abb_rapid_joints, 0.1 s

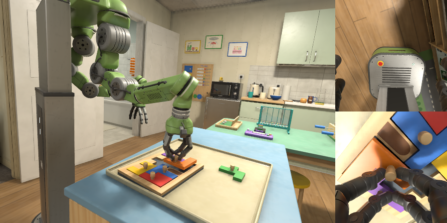R joints 81 -25 83 45 130 144 -103, 164 -555 67, 9 14 -99, -84 55 0, 9, tips 18 -13 146, 18 13 146, -18 7 146, -18 -4 146. L joints -26 -33 69 73 126 141 -119, 385 50 47, 0 0 -100, 0 -100 0, 126, tips 18 74 147, 18 -74 147, -18 -74 147, -18 74 147. Torso joints 663. Base. Camera -288 -1004 331, 65 74 -17, 75 -65 7
T_ROB_R: MoveAbsJ [81.4,-24.6,83.0,45.3,130.0,144.0,-103.0], vmax, fine, tool0;
T_ROB_R: g_MoveTo 9.3;
T_ROB_R: Set_thumb [18.4,-12.7,146.5];
T_ROB_R: Set_index [18.4,12.5,146.4];
T_ROB_R: Set_middle [-18.4,6.6,145.9];
T_ROB_R: Set_ring [-18.4,-4.2,145.9];
T_ROB_L: MoveAbsJ [-25.7,-32.7,68.8,73.1,125.6,140.6,-118.7], vmax, fine, tool0;
T_ROB_L: g_MoveTo 126.1;
T_ROB_L: Set_thumb [18.4,74.0,146.6];
T_ROB_L: Set_index [18.4,-74.1,146.5];
T_ROB_L: Set_middle [-18.4,-74.1,146.5];
T_ROB_L: Set_ring [-18.4,74.1,146.5];
Set_torso [663.0];
Set_base [0.0,0.0,0.0];

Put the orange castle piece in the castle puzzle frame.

T_ROB_R: MoveAbsJ [81.3,-24.5,82.6,45.5,130.3,143.5,-102.6], vmax, fine, tool0;
T_ROB_R: g_MoveTo 0.0;
T_ROB_R: Set_thumb [18.4,-1.1,141.7];
T_ROB_R: Set_index [18.4,-4.5,139.3];
T_ROB_R: Set_middle [-18.4,-8.7,138.3];
T_ROB_R: Set_ring [-18.4,11.2,137.6];
